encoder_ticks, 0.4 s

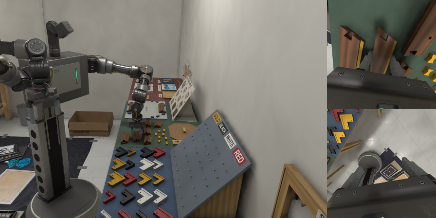R joints 146 45 -132 114 -78 34 147, 450 -374 1172, 0 0 -100, 0 -100 0, 110. L joints 83 36 -110 105 -68 -11 107, 471 259 815, -1 0 -100, 77 64 -1, 47. Torso joints 758. Base. Camera 1412 -1010 1643, -47 80 -37, 85 52 5
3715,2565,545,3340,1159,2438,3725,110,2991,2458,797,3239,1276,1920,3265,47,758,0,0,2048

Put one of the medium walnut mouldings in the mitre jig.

3715,2566,545,3341,1159,2438,3725,110,3006,2463,803,3256,1261,1930,3278,39,758,0,0,2048
